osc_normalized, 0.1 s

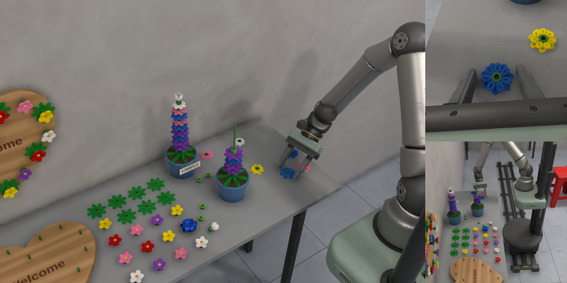R 410 96 19, -13 70 -70, 98 18 0, 57. Camera -311 879 1050, 62 -42 -66, -55 -83 1

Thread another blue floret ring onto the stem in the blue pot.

[0.003, 0.001, -0.003, 0.000, 0.000, 0.007, 0.16]
